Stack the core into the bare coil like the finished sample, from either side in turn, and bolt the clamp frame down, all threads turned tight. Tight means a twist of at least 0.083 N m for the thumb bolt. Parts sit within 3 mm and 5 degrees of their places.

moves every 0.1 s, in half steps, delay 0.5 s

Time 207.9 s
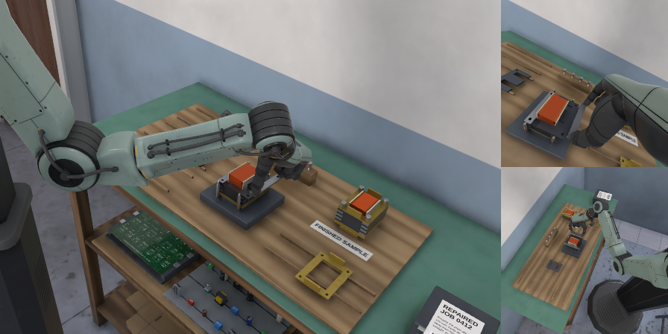C536 R526655452483597515566500575047t520512649i519600650m508554576r486551568e435621415

R487514512
R483514513
R484510511
R488506509
R493502506
R497502503
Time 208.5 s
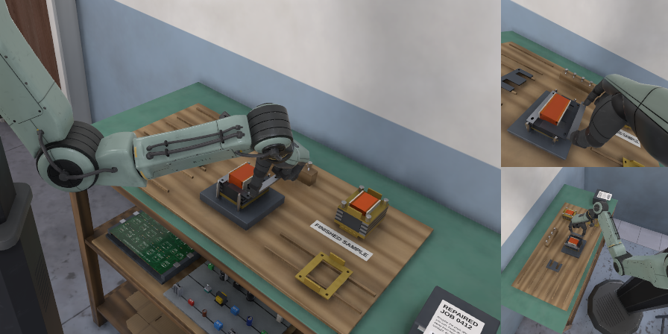C536 R524657453483597515566500575047t520512649i519600650m508554576r486551568e434621416

hold
hold
hold
R500502500t502527497i503474497m500499501r500500501
Rt501513499i501487499m500499506r500498505
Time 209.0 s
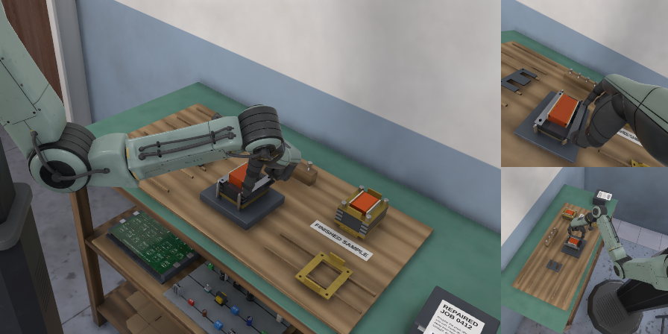C536 R521659456483597515566500575047t520512649i519600650m508554576r486551568e431622416

Rt500499500i500502500m500497510r500500508
Rt500493500i500508500m500500508r500498510
Rt499492500i500509500m500500507
R498502501t499492500i500509500m500500505r500498504
Rt499495499
R500498500496500495500t500497499i500499500
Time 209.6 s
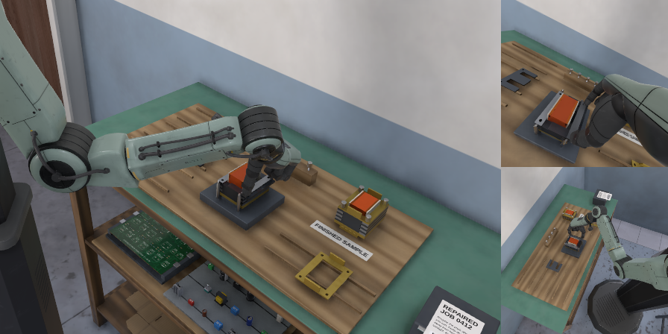C536 R521659456483597515566500575046t520511649i520600650m508553578r486551569e431622417

R502496499491500490500
R506494498488502487500t500501500
R513494496488502487500t500503501
R529500498493500489500
R542508503
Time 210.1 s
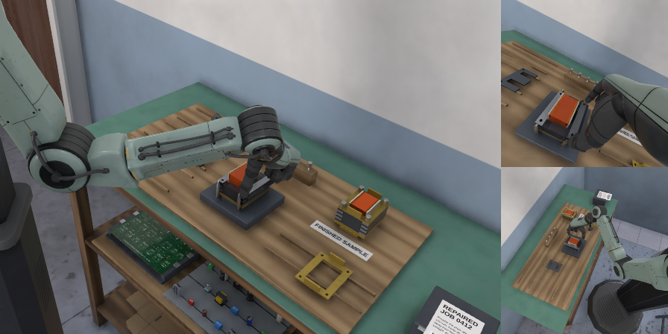C536 R521660456483597515566500575059t519503649i519610650m508552589r487548579e430623417

R544518517
R536524532498500501500
R520518534
R502510531
R487504522
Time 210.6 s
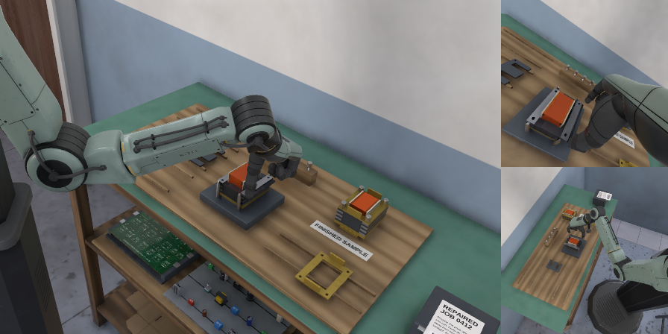C536 R525659455493600507567500575057t519504649i519608650m508552590r487548580e429623418

R484500517
R487500512
R490500509
R491500507
R495500505t502500500
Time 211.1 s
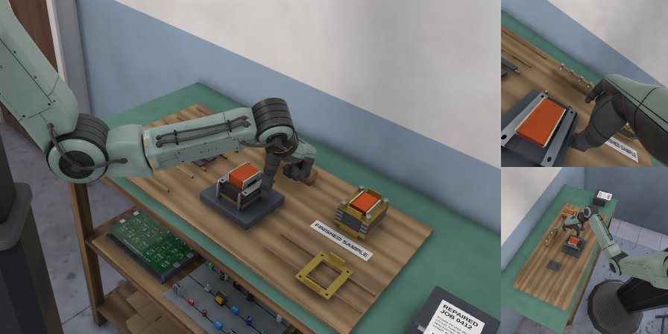C536 R533664462493600505566501575056t519505649i519608650m508552590r487548580e436620421

hold
hold
Rt504500500
hold
Rt503501500i500499500
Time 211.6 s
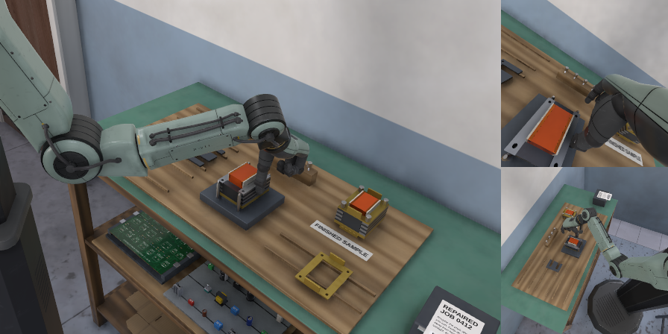C536 R529664465494600505566500575056t518505649i519608650m508552590r487548580e433621421

R505492495t502504500i500496500
R510478491t502506500i500494500m500500499r500500499
R503458497t502516500i501485500m500500497r500500497
R490446509t502523499i502478499m500500496r500500496
R464454535t500497500i500504500m500500501r500500501
R437470559499500498500r500500503
R423490573
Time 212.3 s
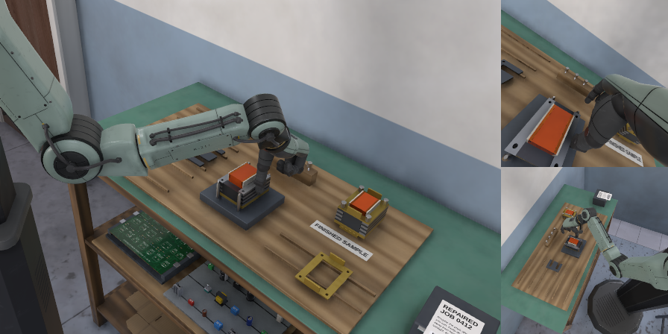C536 R530663465493600506566500575055t518505649i519607650m508552590r487548580e434621421

R416504579
R415518577498500501500
R419528574
R421536576500498500500
R421540576499498498500
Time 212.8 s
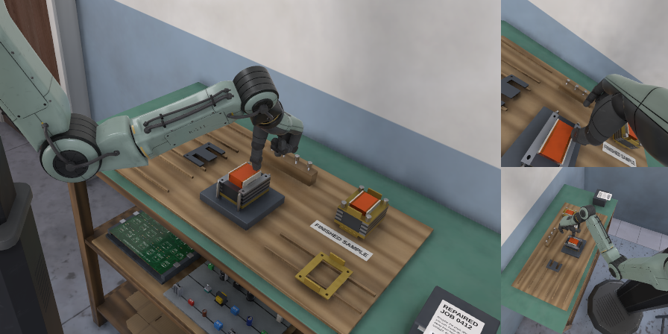C536 R523652472495600505567500575043t520514649i520600650m508552589r487548579e430622423

R422542571
R427538566
R445528550
R465518532
R485508514502500499500
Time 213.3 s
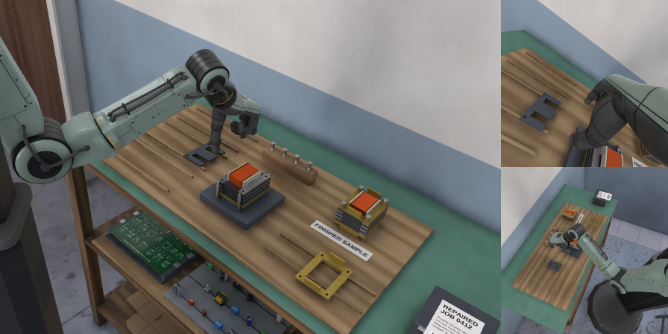C536 R500657493495600504566500575051t520508649i520604650m508552589r487548580e415627426

R497502503
hold
hold
R500512500
R500526500498500501500
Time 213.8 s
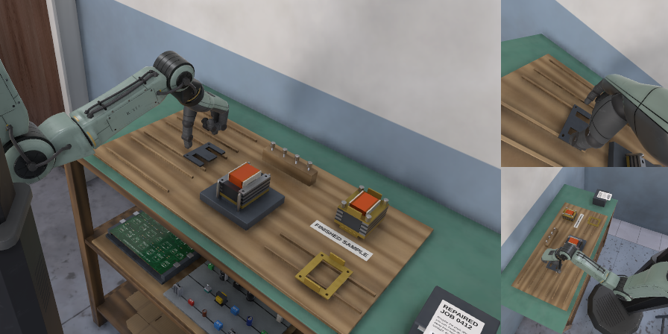C536 R484666509496600503566500575051t520508649i520604650m508552589r487548580e407628426

R500532500
R500530500
R500526500501500502500
R500518500
R500512500
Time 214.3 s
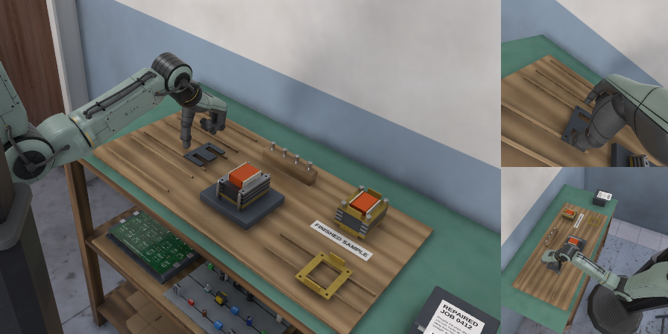C536 R483668510496600504566500575051t520508649i520604650m508552589r487548580e406628426

R498508499
R498508499
hold
R500508500498500501500
hold
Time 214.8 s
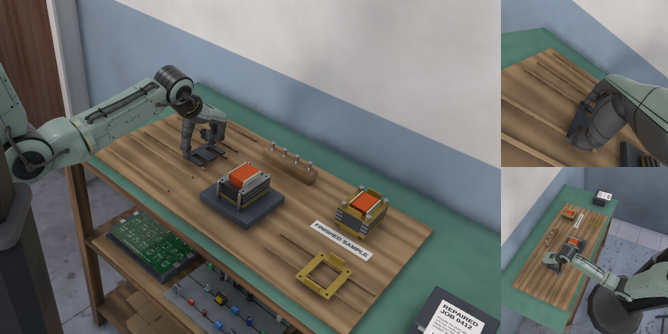C536 R483675510495600503566501575051t520508649i520604650m508552589r487548580e406628426

Rt500503500i500499500
Rt500506500i500496500
hold
Rt500506500i500495500
Rt500501500i500495500
hold
Ri500495500
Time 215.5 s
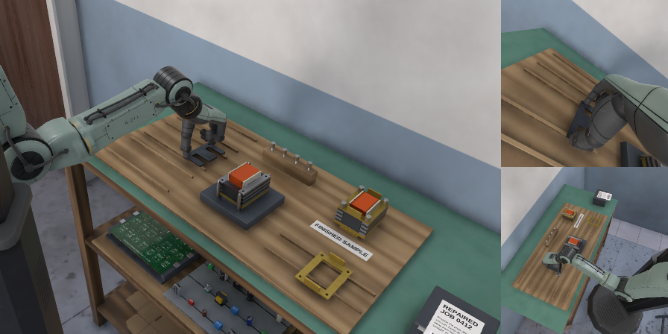C536 R483675510496600503566500575050t520508649i520603650m508552589r487548580e406628426

Ri500495500
Rt500501500i500495500
Ri500494500
Rt500506500i501494500
Rt501517499i502484499m500500497r500501497
R497508497t502528497i503473497m500500496r500500496
Rt502531496i503470496
Rm500500496r500500497
Rm500500496r500500497
Rm500500496r500500497
Rm500500496r500501497
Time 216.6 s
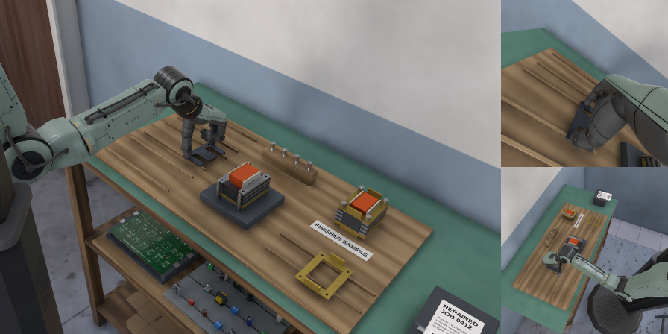C536 R484675510496600504566500575047t520511649i519600650m508552588r486549578e406628426

Rm500500496r500501497
hold
R498506499m500501497r500501497
R498504499
R498498499
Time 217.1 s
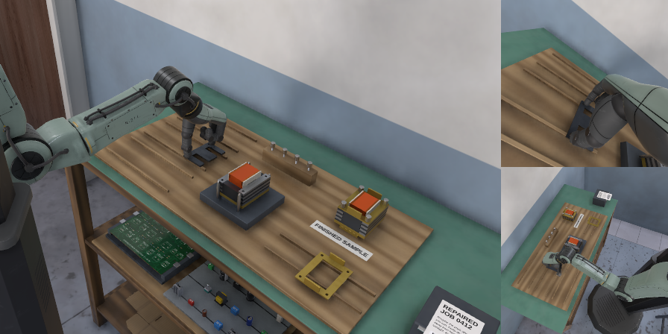C536 R484675510496600504566500575046t520511649i519600650m508552581r487548573e406628426

R498490499m500501499r500502498
R501474496
R504462491
R511452472
R519448449502500501500
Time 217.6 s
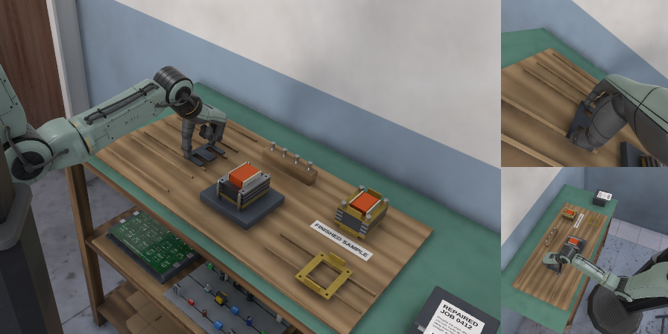C536 R484675510496600503566500575046t520511649i519600650m508553577r486550569e406628426

R527450426503500503500
R531454410503500503500
R531462410503500503500
R530472419501500504500
R522486444
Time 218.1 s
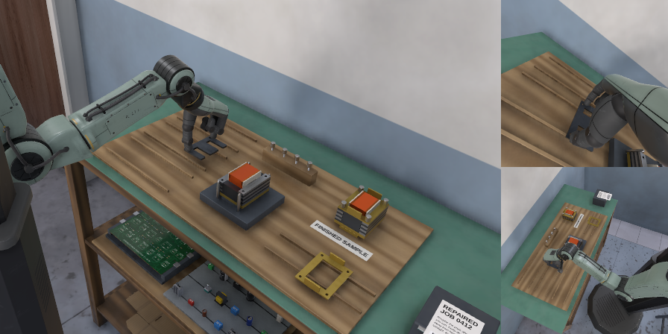C536 R485666505496600504566500575047t520511649i519600650m508554576r486552567e406628425

R512498470
R505500486500500500500
R501500496
hold
R500498500498500501500
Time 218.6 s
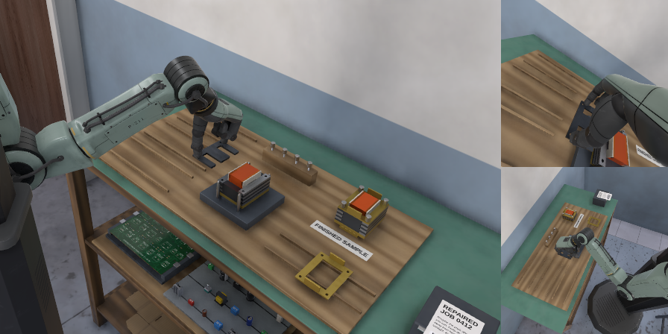C536 R493656483493599507566499575047t520511649i519600650m508554576r486552567e406629421

R500498500
hold
R500500500
R505506496
R510512491502500501500
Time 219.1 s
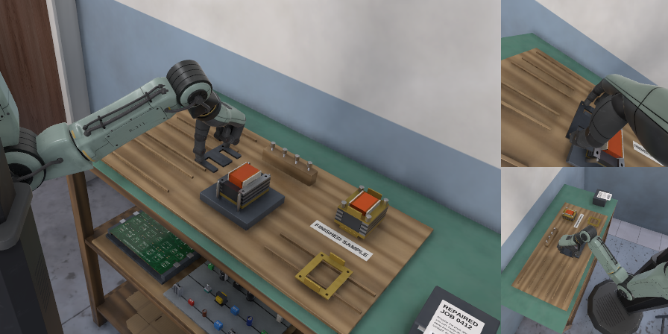C536 R493656480493599507566500575047t520511649i519600650m508554576r486552567e406629420

R515512488
R517510485
R515506488
R511504489500500500500
R510502491
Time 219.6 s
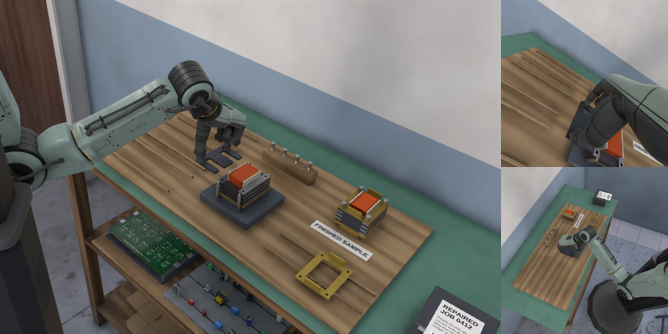C536 R494657480492599507566500575047t520511649i519600650m508554576r486552567e407629420

R511502493
R510500491
R512500491
R512500491
R512498491
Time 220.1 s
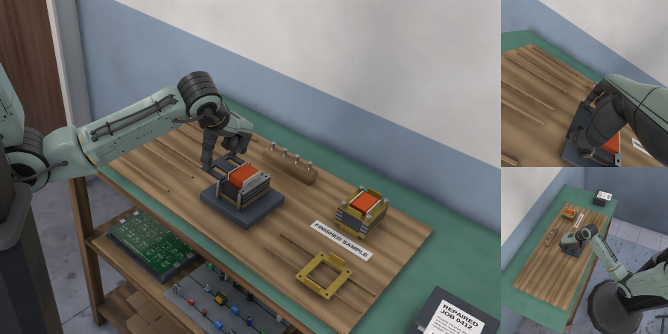C536 R498659476491599508566500575047t520511649i519600650m508554576r486552567e409628420

R512500491
R511500489
R511500489
R510500491
R507500494
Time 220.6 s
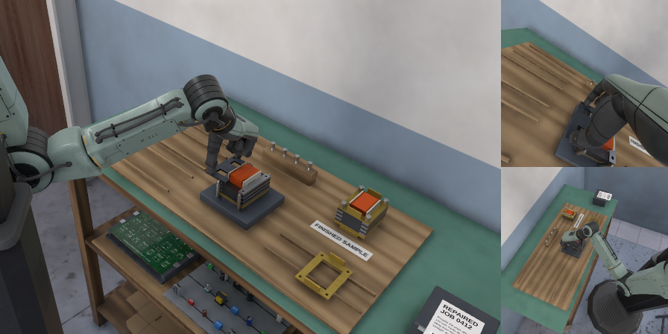C536 R501660474491599508566500575047t521511649i519600650m508554576r486552567e411628420

R505500496
hold
hold
R500500500
hold
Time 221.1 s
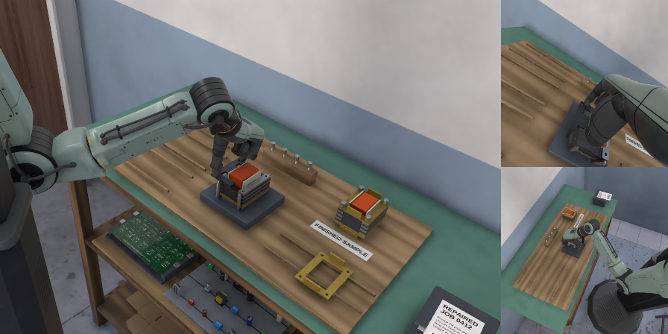C536 R504659471491599508566500575047t521511649i519599650m508554576r486552567e413628420

R500502500t502530496
Rt501522498i502479498m500499503r500498503
R500504500t500506500i501496500m500499507r500498506
Rt499495500i500507500m500497510r500496509
Rt499493500i500509500m500499511r500499507
Rt498493500i499510500m500500507r500499507
Rt498494499i500507499
Rt498495499i500501499
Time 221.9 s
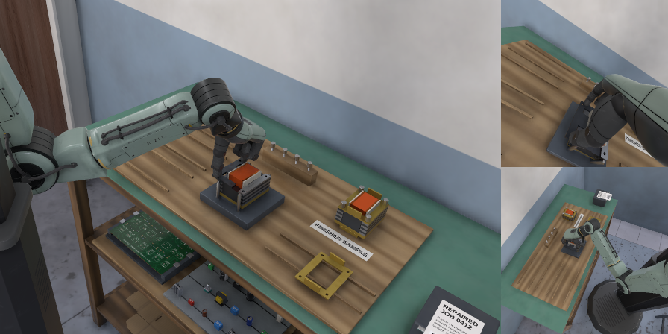C536 R505659471491599508566500575047t521511649i519599650m508554576r486552568e413627420

R496502501497500497500i500499500
R494498502493500489500i500498500
R493494506488500485500
R492494508485500481500t501502500i500499500
R488496516488500485500
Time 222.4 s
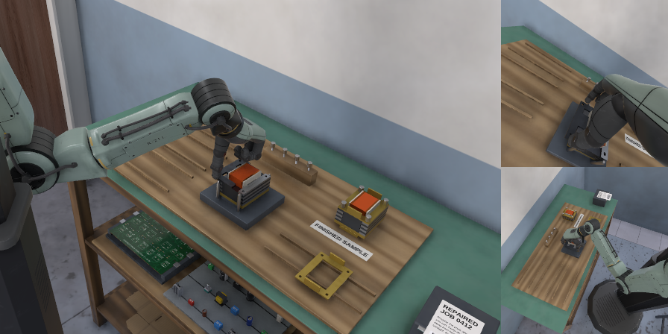C536 R505660471491599508566500575056t520505649i519609650m508552589r487548579e413627420

R485498527491500488500t501503500
R488504539
R498510546t500501501
R514514544500500500500
R527518536
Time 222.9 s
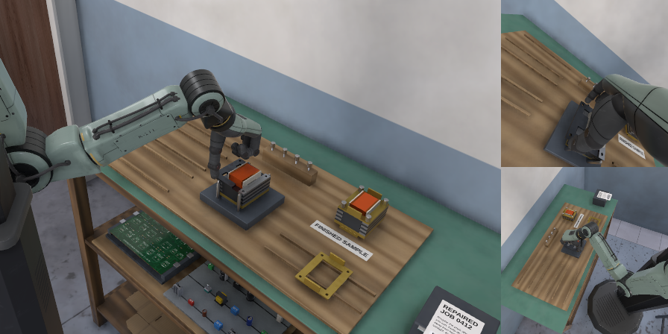C536 R504659472501600499566500575059t519502648i519608650m508552589r487548580e409628420

R532512518
R527506499
R522500490
R519500486
R515500488
